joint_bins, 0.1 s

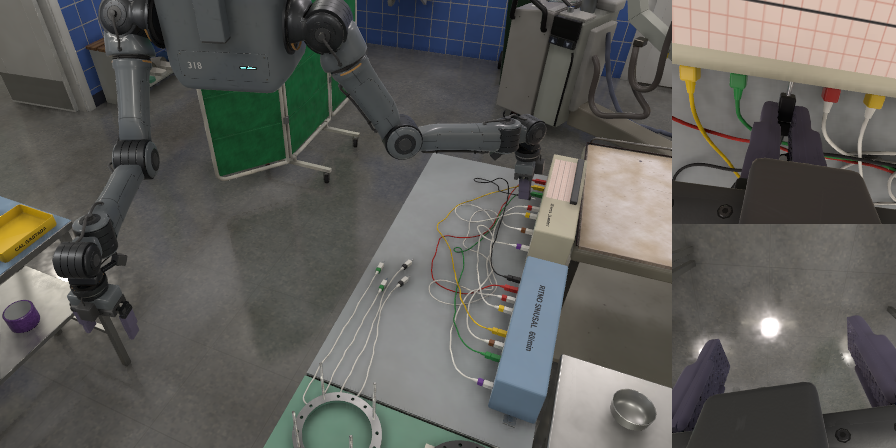R joints 29 -5 -10 67 3 -96 8, 585 -148 101, 0 0 -100, 0 -100 0, 94. L joints -3 27 110 65 17 -85 -50, -106 787 63, 4 13 -99, 96 -26 0, 11. Torso joints 591. Base. Camera 1197 501 996, -75 -16 -65, -19 98 -3

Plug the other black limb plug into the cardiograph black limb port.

128 128 128 128 128 128 128 255 128 130 129 123 128 131 129 1 128 128 128 128
